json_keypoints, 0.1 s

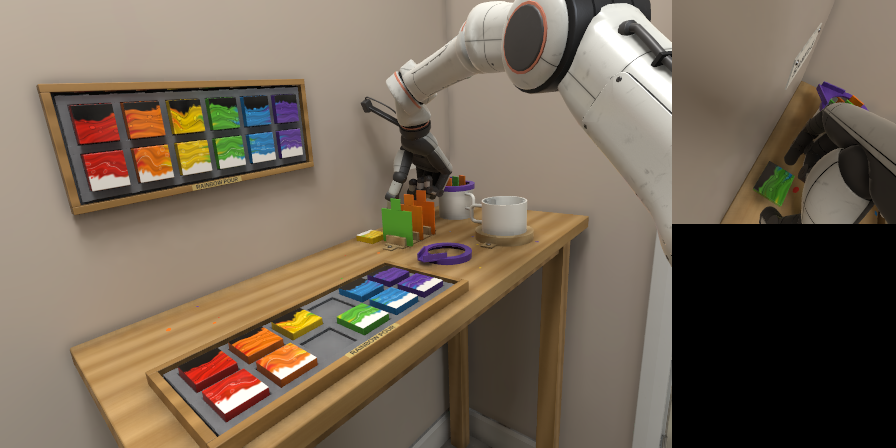R 823 -228 55, 20 29 -94, 32 -92 -21, 38, tips 22 24 171, 22 106 165, 9 61 105, -14 57 94, -30 56 85. Base. Camera 44 326 280, 87 -42 -26, -45 -89 -10
{"arm": {"points": [799.3, -262.9, 167.0, 813.5, -201.5, 60.8, 832.4, -255.3, 48.2], "thumb": [21.8, 23.9, 171.3], "index": [21.7, 105.8, 165.2], "middle": [8.6, 61.4, 105.5], "ring": [-14.1, 56.8, 93.6], "little": [-30.0, 55.5, 84.6]}, "base": [0.0, 0.0, 0.000]}

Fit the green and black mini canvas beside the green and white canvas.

{"arm": {"points": [803.2, -255.2, 169.3, 813.6, -207.0, 56.6, 836.0, -255.7, 50.8], "thumb": [21.7, 28.0, 165.0], "index": [21.8, 104.0, 164.0], "middle": [8.1, 61.5, 105.3], "ring": [-14.7, 57.0, 93.4], "little": [-29.9, 55.7, 83.8]}}
